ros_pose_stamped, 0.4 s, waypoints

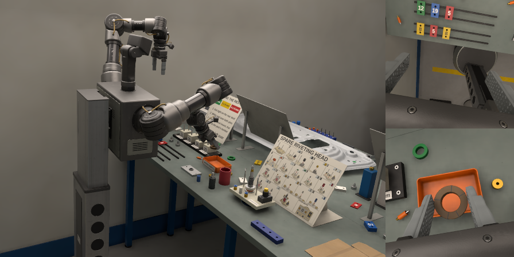R 553 17 138, 64 4 -77, 6 -100 0, 46. L 390 420 461, 0 0 -100, 0 -100 0, 110. Base. Camera -649 -1840 961, 47 82 -32, 88 -47 7
right_pose: {position: {x: 0.5527, y: 0.0169, z: 0.1378}, orientation: {x: -0.940, y: -0.030, z: -0.341, w: 0.010}}
right_gripper: {position: 0.0462}
left_pose: {position: {x: 0.3899, y: 0.4204, z: 0.4614}, orientation: {x: 1.000, y: 0.001, z: 0.000, w: 0.001}}
left_gripper: {position: 0.1100}
base: {forward: 0.0000, left: 0.0000, turn_left: 0.000}

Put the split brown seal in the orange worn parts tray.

right_pose: {position: {x: 0.5818, y: 0.0289, z: 0.0797}, orientation: {x: -0.939, y: -0.031, z: -0.342, w: 0.012}}
right_gripper: {position: 0.0455}
left_pose: {position: {x: 0.3890, y: 0.4198, z: 0.4617}, orientation: {x: 1.000, y: 0.000, z: 0.001, w: 0.001}}
